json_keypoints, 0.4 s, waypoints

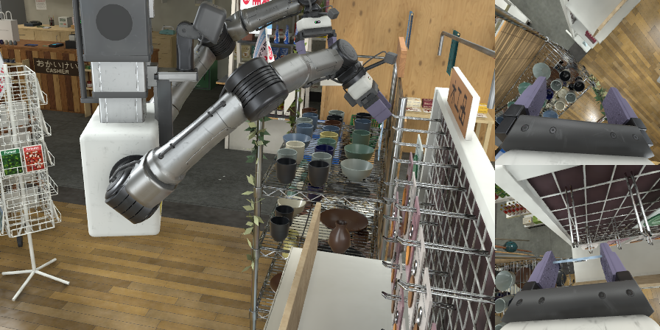R 649 -117 1649, 67 -25 -70, -35 -94 0, 70. L 567 255 1734, 14 -30 -94, -97 -22 -8, 94. Base. Camera 161 -1319 1986, 12 92 -37, 99 -11 3
{"right": {"points": [569.0, -87.4, 1734.0, 664.6, -75.0, 1649.6, 633.2, -159.1, 1649.4]}, "left": {"points": [549.5, 290.7, 1847.6, 511.1, 242.8, 1729.8, 622.0, 267.5, 1738.7]}, "base": [0.0, 0.0, 0.000]}

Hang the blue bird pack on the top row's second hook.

{"right": {"points": [528.7, -136.5, 1734.1, 623.6, -125.4, 1649.4, 593.0, -207.1, 1649.3]}}
